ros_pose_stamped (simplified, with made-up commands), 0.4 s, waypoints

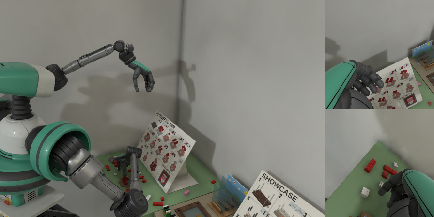R 445 -108 36, 4 8 -100, 48 87 9, 36, tips 15 12 125, 15 83 126, 6 44 74, -10 41 66, -21 39 59. L 512 -197 498, -28 -22 -94, -82 57 11, 45, tips 15 -17 124, 21 -77 125, 4 -77 125, -13 -77 122, -28 -80 109. Base. Camera -428 -862 878, 79 47 -38, 52 -85 3
right_pose: {position: {x: 0.4450, y: -0.1077, z: 0.0363}, orientation: {x: 0.247, y: 0.968, z: 0.044, w: 0.008}}
right_gripper: {position: 0.0364}
right_thumb: {thumb_x: 0.0149, thumb_y: 0.0116, thumb_z: 0.1248}
right_index: {index_x: 0.0152, index_y: 0.0825, index_z: 0.1257}
right_middle: {middle_x: 0.0059, middle_y: 0.0436, middle_z: 0.0742}
right_ring: {ring_x: -0.0097, ring_y: 0.0405, ring_z: 0.0657}
right_little: {little_x: -0.0214, little_y: 0.0394, little_z: 0.0592}
left_pose: {position: {x: 0.5119, y: -0.1972, z: 0.4982}, orientation: {x: 0.464, y: -0.867, z: 0.033, w: 0.177}}
left_gripper: {position: 0.0449}
left_thumb: {thumb_x: 0.0152, thumb_y: -0.0171, thumb_z: 0.1243}
left_index: {index_x: 0.0208, index_y: -0.0771, index_z: 0.1249}
left_middle: {middle_x: 0.0037, middle_y: -0.0768, middle_z: 0.1250}
left_ring: {ring_x: -0.0129, ring_y: -0.0774, ring_z: 0.1217}
left_little: {little_x: -0.0279, little_y: -0.0796, little_z: 0.1094}
base: {forward: 0.0000, left: 0.0000, turn_left: 0.000}

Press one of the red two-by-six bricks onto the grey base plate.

right_pose: {position: {x: 0.4343, y: -0.1155, z: 0.0254}, orientation: {x: 0.247, y: 0.968, z: 0.049, w: 0.010}}
right_gripper: {position: 0.0373}
right_thumb: {thumb_x: 0.0149, thumb_y: 0.0106, thumb_z: 0.1248}
right_index: {index_x: 0.0151, index_y: 0.0823, index_z: 0.1257}
right_middle: {middle_x: 0.0062, middle_y: 0.0436, middle_z: 0.0745}
right_ring: {ring_x: -0.0097, ring_y: 0.0408, ring_z: 0.0651}
right_little: {little_x: -0.0208, little_y: 0.0394, little_z: 0.0586}
left_pose: {position: {x: 0.5095, y: -0.1972, z: 0.4995}, orientation: {x: 0.464, y: -0.868, z: 0.034, w: 0.176}}
left_gripper: {position: 0.0451}
left_thumb: {thumb_x: 0.0151, thumb_y: -0.0172, thumb_z: 0.1243}
left_index: {index_x: 0.0208, index_y: -0.0776, index_z: 0.1248}
left_middle: {middle_x: 0.0037, middle_y: -0.0767, middle_z: 0.1249}
left_little: {little_x: -0.0280, little_y: -0.0793, little_z: 0.1093}
base: {forward: -0.0003, left: 0.0000, turn_left: 0.000}
